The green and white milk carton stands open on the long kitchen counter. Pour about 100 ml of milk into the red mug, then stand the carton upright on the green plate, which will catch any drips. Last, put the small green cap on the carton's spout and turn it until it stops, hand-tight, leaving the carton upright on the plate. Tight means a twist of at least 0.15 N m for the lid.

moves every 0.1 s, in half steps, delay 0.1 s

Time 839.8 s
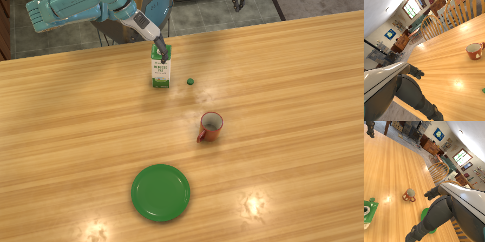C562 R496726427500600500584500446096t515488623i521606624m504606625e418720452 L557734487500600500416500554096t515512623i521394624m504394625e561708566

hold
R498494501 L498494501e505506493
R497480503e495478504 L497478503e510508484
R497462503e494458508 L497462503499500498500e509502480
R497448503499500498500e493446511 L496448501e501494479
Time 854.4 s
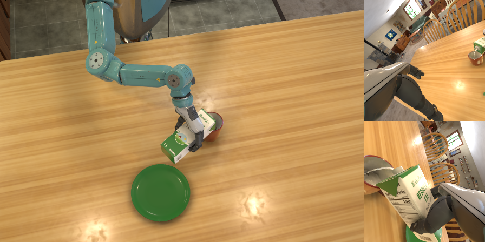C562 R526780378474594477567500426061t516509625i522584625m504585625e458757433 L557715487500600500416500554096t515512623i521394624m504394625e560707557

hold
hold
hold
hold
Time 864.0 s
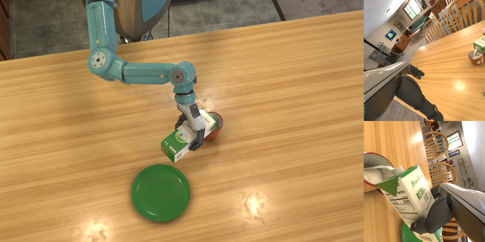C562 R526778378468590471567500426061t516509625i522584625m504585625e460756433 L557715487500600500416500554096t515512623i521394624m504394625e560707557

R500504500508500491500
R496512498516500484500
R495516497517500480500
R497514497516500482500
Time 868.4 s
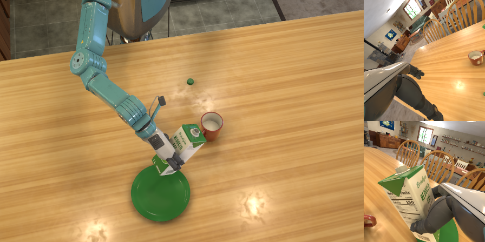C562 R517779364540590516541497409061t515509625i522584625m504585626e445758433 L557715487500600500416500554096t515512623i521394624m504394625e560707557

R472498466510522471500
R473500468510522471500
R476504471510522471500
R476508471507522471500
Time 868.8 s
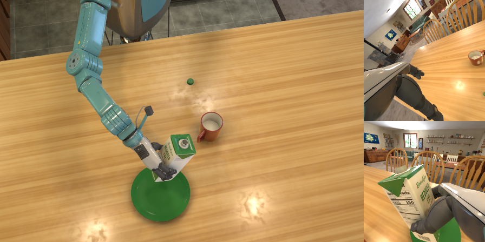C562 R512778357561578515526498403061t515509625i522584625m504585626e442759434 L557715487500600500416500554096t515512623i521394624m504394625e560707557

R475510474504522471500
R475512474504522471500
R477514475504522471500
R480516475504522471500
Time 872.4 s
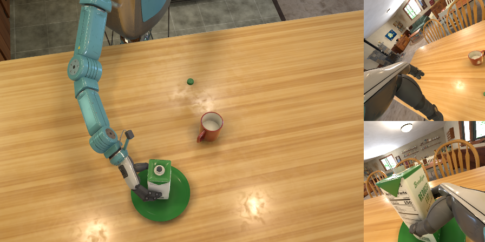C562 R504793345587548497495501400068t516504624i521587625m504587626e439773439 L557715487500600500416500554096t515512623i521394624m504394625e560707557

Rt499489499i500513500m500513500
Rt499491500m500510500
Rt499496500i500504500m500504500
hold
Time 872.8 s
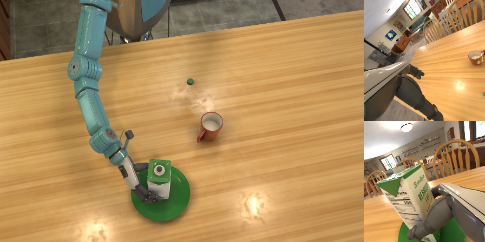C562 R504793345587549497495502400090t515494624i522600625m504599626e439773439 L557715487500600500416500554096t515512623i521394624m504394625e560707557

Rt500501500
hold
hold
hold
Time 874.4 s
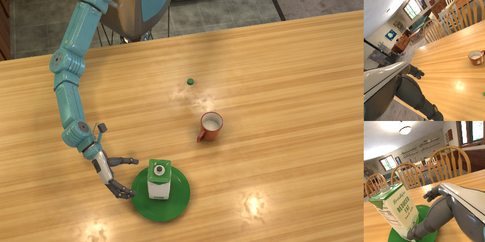C562 R485784346587548497495501400089t515495624i521599626m504598626e425769442 L557715487500600500416500554096t515512623i521394624m504394625e560707557

hold
hold
hold
Ri499501500m500494499
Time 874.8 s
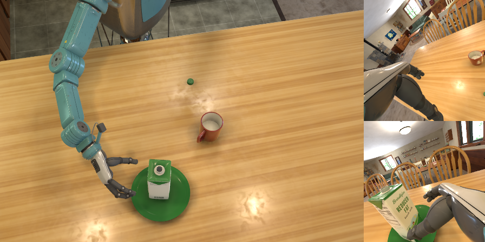C562 R484784346587548497495501400089t515495624i521599626m504598626e424769442 L557715487500600500416500554096t515512623i521394624m504394625e560707557

Rt500497500i497503500m500472492
Rt500495499i495506498m501452471
Rt500494499i495505498m502455455
Rm502474460
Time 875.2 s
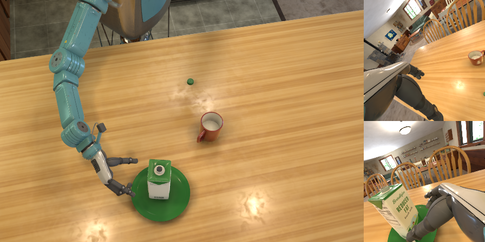C562 R484784346587548497495502400079t515492624i519603625m504569616e424769442 L557715487500600500416500554096t515512623i521394624m504394625e560707557

Rt500497499m501492480
Rm500498493
Rm500500496
hold
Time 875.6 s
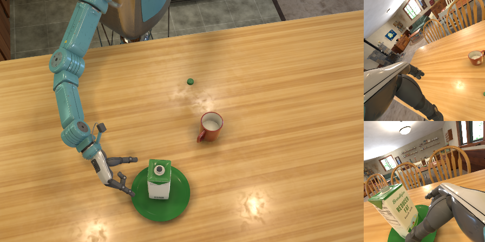C562 R484784346587548497495502400069t515488623i516601625m506543577e424769442 L557715487500600500416500554096t515512623i521394624m504394625e560707557

hold
hold
hold
hold
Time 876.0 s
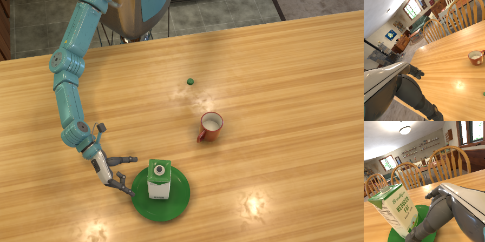C562 R484784346587548497495502400070t515488623i516601625m506544575e424769442 L557715487500600500416500554096t515512623i521394624m504394625e560707557

hold
hold
hold
hold
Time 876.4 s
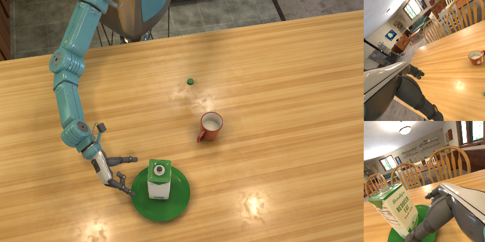C562 R484784346587548497495502400070t515488623i516601625m506544575e424769442 L557715487500600500416500554096t515512623i521394624m504394625e560707557

hold
hold
hold
hold
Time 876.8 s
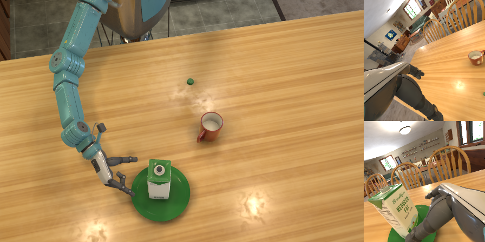C562 R484784346587548497495502400070t515488623i516601625m506544575e424769442 L557715487500600500416500554096t515512623i521394624m504394625e560707557

hold
hold
hold
hold
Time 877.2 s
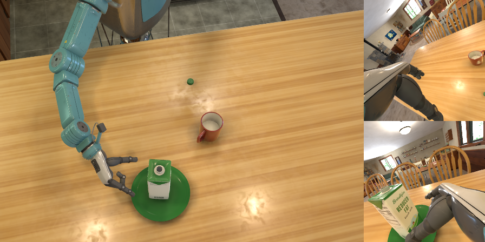C562 R484784346587548497495502400070t515488623i516601625m506544575e424769442 L557715487500600500416500554096t515512623i521394624m504394625e560707557

hold
hold
hold
hold
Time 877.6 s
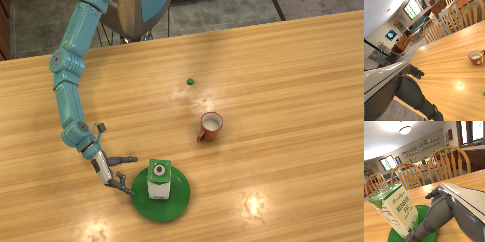C562 R484784346587548497495502400070t515488623i516601625m506544575e424769442 L557715487500600500416500554096t515512623i521394624m504394625e560707557

hold
hold
hold
R492502522498496501500t500506501i500499500
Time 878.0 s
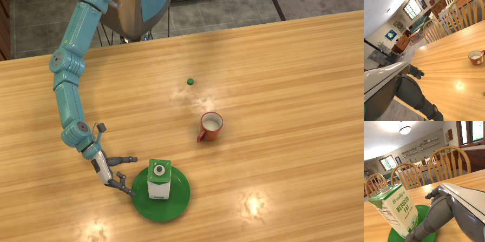C562 R484784346587548497495502400070t515488623i516602625m506544575e424769442 L557715487500600500416500554096t515512623i521394624m504394625e560707557

R481506547497492503500t500513501i500493500
R474510569497486505500t500515500i500490500
R472512583497482505500t500514495i500492499
R484514594496478508500t500513488i500491491
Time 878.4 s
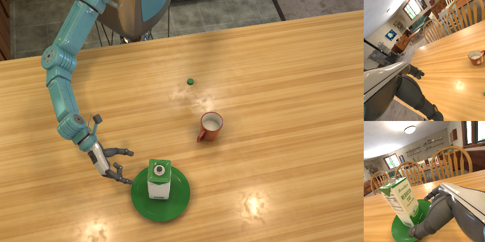C562 R481785355586550500501500400055t515499624i516594626m506544575e416772447 L557715487500600500416500554096t515512623i521394624m504394625e560707557

R501518601496474508500t501512484i500488483
R523518600495472509500t501510487i501489483
R544520596495470509500t500505493i500496492e480518529
R557520590495470509500t499503498i500497497e487508519
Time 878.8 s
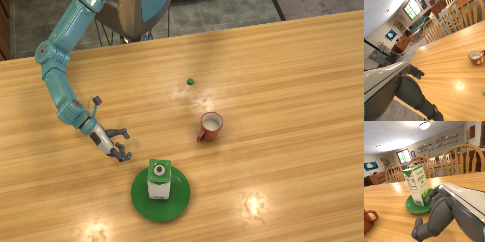C562 R481789375582556512517497402031t516515609i516579611m506544575e407779458 L557715487500600500416500554096t515512623i521394624m504394625e560707557

R561520589496470508500t500504499i500496498m500500499
R563518588496470508500t500501500i500499499
R563520588495470509500i500499500
R564520587495470509500
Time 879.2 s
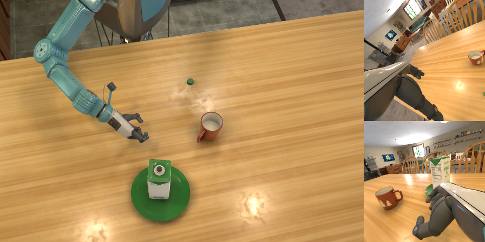C562 R494794397573563528540495408026t516519606i516575607m506544574e405780461 L557715487500600500416500554096t515512623i521394624m504394625e560707557

R564520587495472509500m500500501
R564518587495472509500e506488485
R563518588495472509500
R563518588495472509500
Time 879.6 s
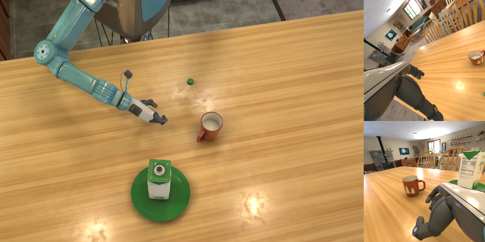C562 R507798416561569539558495419026t516518607i516575608m506544575e406780460 L557715487500600500416500554096t515512623i521394624m504394625e560707557

R562518587495472509500
R562518587495472509500
R562518587495472509500
R561518582496474508500
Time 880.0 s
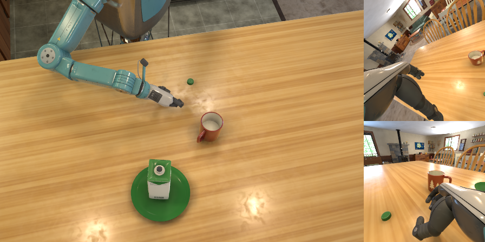C562 R518802432549574546572496430026t516518607i516575608m506544575e410777454 L557715487500600500416500554096t515512623i521394624m504394625e560707557

R554516575496476508500
R545512561495480507500
R534510547497486505500
R520506527498492501500
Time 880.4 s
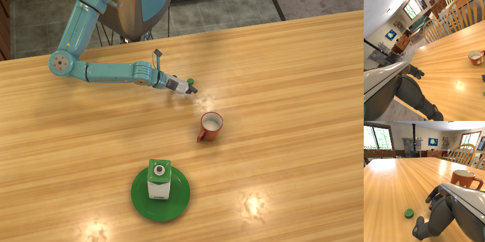C562 R530806449534579551584499445026t516518607i516575608m506544575e420778448 L557715487500600500416500554096t515512623i521394624m504394625e560707557

hold
hold
hold
hold
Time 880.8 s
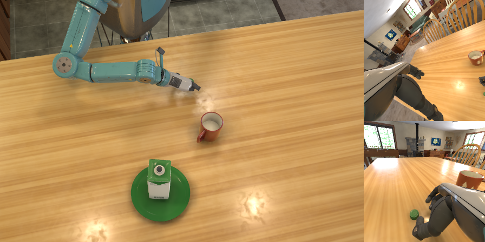C562 R532807452533579552585499447026t516518607i516575608m506544575e423780448 L557715487500600500416500554096t515512623i521394624m504394625e560707557

R507512512501500502500t500502500i500498500
R512524524i500497499m500500499
R515528527i500499500
R514528523t500502499i500498499
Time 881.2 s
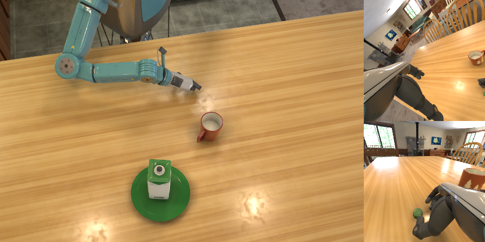C562 R533810455532579552585500447024t516520607i517573607m506544574e425782449 L557715487500600500416500554096t515512623i521394624m504394625e560707557

R510526518t500501500i500501501
R507520512502500499500i500501500
R504512507m500500501
hold
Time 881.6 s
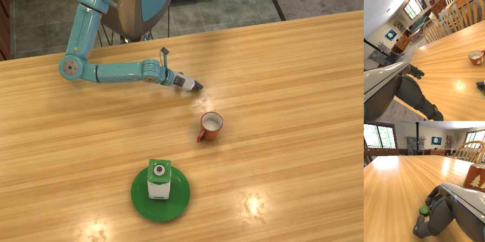C562 R535814458533579553585500447023t516521607i517573608m506544574e426786451 L557715487500600500416500554096t515512623i521394624m504394625e560707557

hold
hold
R500502500
R499504498
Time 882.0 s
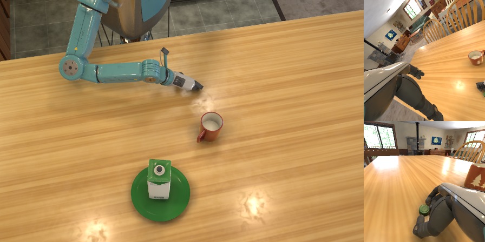C562 R535815458533578553585500447023t516521607i517574607m506544575e427786452 L557715487500600500416500554096t515512623i521394624m504394625e560707557

R499506498
R500508500t500499500
R500508500
R500500500i500500501
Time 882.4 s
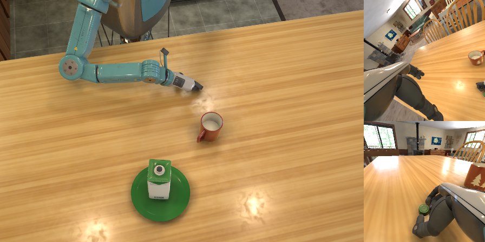C562 R535815458533578553585500447023t517521606i517574607m506544575e426786452 L557715487500600500416500554096t515512623i521394624m504394625e560707557

hold
hold
hold
hold
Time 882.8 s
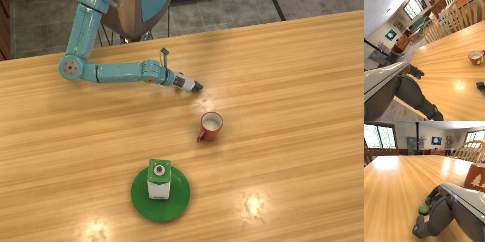C562 R535815458533579553585500447023t517520606i517573608m506544575e426786452 L557715487500600500416500554096t515512623i521394624m504394625e560707557

Ri499500500
Rt500505500i500495500
hold
Ri501495500
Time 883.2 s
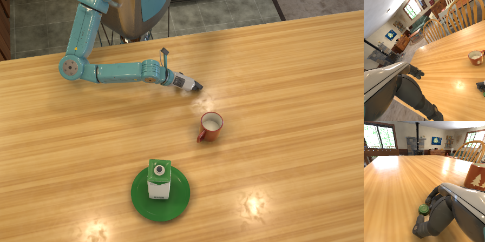C562 R535815458533579553585500447020t517522607i517571608m506544575e426786452 L557715487500600500416500554096t515512623i521394624m504394625e560707557

Rt500503500i501495500
Ri501495500
Rt500502500i500495500
Rt499500500i499500500
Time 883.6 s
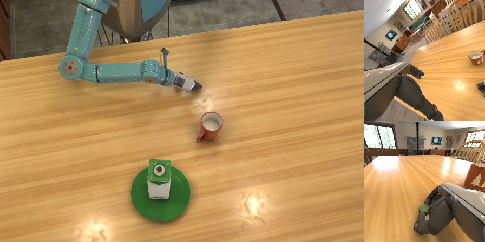C562 R535815458533579553585500447014t517526607i518566608m506544575e426786452 L557715487500600500416500554096t515512623i521394624m504394625e560707557

Rt500501499i500498499m500500499
Rt500504498i501495497m500500497
Rt500507498i501493497
Rt500503499i501496498m500500497
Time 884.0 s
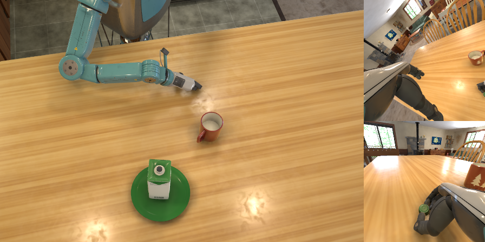C562 R535815458533579553585500447013t517526606i518565607m506544574e426786452 L557715487500600500416500554096t515512623i521394624m504394625e560707557

Rt500501499i501498499m500500497
Ri500498499m500500497
Rt500500499m500500497
Rm500500497
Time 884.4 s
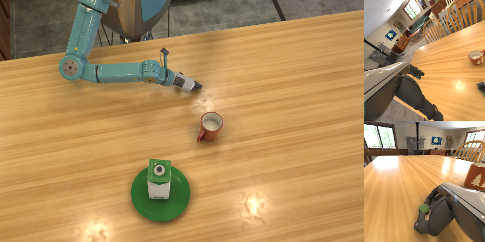C562 R535815458533579553585500447013t517527606i518565607m506544569e426786452 L557715487500600500416500554096t515512623i521394624m504394625e560707557

R500498500t500502500i501496499m500500497
R500486500
R500470497m500501498
R497452490498502501500
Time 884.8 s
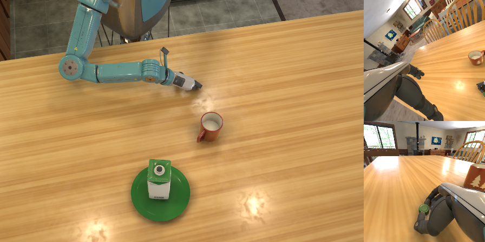C562 R535813458533578553585500447012t517527606i518565608m506544566e426786451 L557715487500600500416500554096t515512623i521394624m504394625e560707557

R489442478498506501500
R478440451500514500500
R468444427500520500500
R464444416500524500500
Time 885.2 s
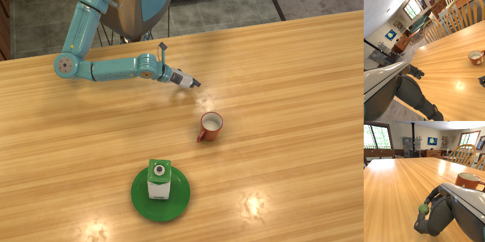C562 R532801451536579550581500441013t517527607i518565608m506545565e424780448 L557715487500600500416500554096t515512623i521394624m504394625e560707557

R461444413500524500500
R461444413500524500500
R461444413500524500500i500495499
R461444413500526500500m500500499
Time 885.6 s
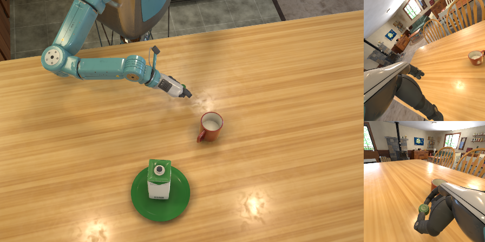C562 R525791434543579544571500430013t517527607i518565608m506545565e417770446 L557715487500600500416500554096t515512623i521394624m504394625e560707557

R463444411500526500500t500503498i501495498
R463446411500524503500i501494497
R464448410498524501500t500504498i501493497m500500499
R467452408500526500500t500503498i501494497
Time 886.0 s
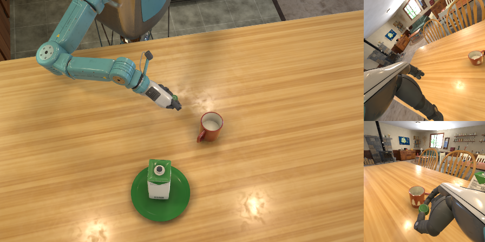C562 R517778413551579534555500417013t518527607i518565608m506545564e415764445 L557715487500600500416500554096t515512623i521394624m504394625e560707557

R469454403500526500500i501495498
R472458401498526501500t500502499
R476462403498524501500
R480470407498522501500e501404486
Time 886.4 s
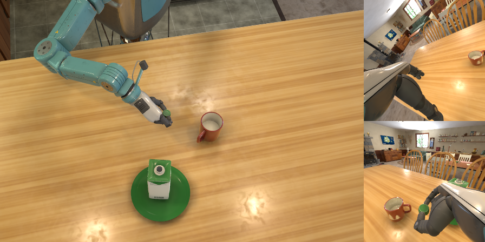C562 R511769395556579526541501409013t518527607i518565608m506545563e416756442 L557715487500600500416500554096t515512623i521394624m504394625e560707557

R480474410500522500500t499503498i501494497e501362492
R479474406499524498500t499504498i501493497e520356496
R484474399497524500500t499505498i501492497
R485476398498524501500t500506497i502492496
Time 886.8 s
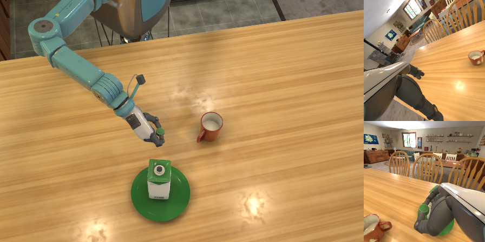C562 R506762372560579515524500403012t518527607i517565608m506545563e418731440 L557715487500600500416500554096t515512623i521394624m504394625e560707557

R489480405498524501500i502491496m500500499
R495488419498518501500
R506498432500512500500
R515510446500508500500
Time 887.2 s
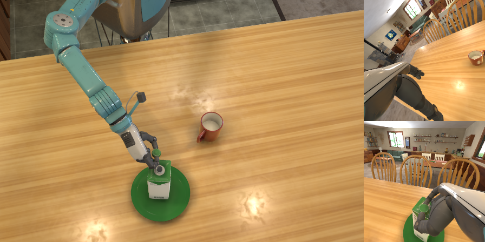C562 R504758353561579506510500401012t518528607i518565608m506545563e431721437 L557715487500600500416500554096t515512623i521394624m504394625e560707557

R521516457
R517514473
R509508490t500505498i501492497
R502502499499500498500t499502499i500495498
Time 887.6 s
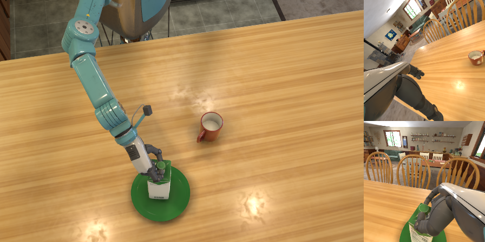C562 R508761346561579505508500400012t518528607i518565608m506545562e445723434 L557715487500600500416500554096t515512623i521394624m504394625e560707557

Rt499501499m500500501
hold
R499502498
R497506497500494500500m500500501
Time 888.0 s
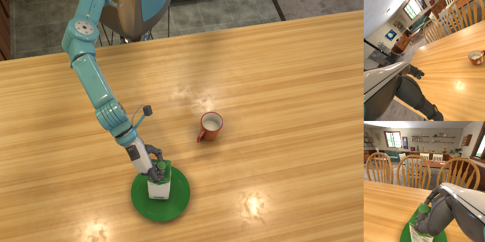C562 R508761346561579505508500400013t517527607i517565608m506545563e445724433 L557715487500600500416500554096t515512623i521394624m504394625e560707557

R493510495500486500500
R495512497500484500500
R496512498500488500500
R497506500
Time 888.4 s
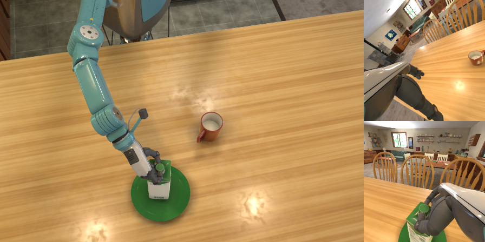C562 R507763345560579510516500401013t517527607i517565608m506545564e448727433 L557715487500600500416500554096t515512623i521394624m504394625e560707557

R497502500500498500500
hold
hold
hold
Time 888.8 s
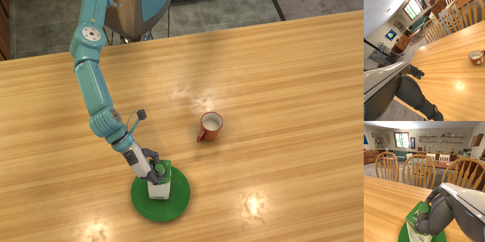C562 R506763345560579511518500402013t517527607i517565608m506545564e450729432 L557715487500600500416500554096t515512623i521394624m504394625e560707557

R500504500
R498506501
R498508501
R500506500
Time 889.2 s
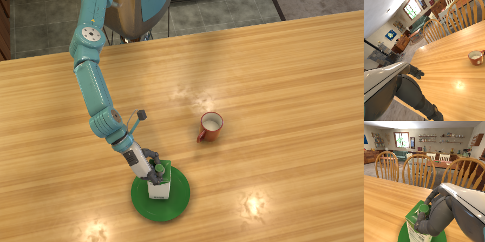C562 R506764345560579511518500402013t517527607i517565608m506545564e449729432 L557715487500600500416500554096t515512623i521394624m504394625e560707557

R500508500
R500508500
R498508501
R498510501t500502499
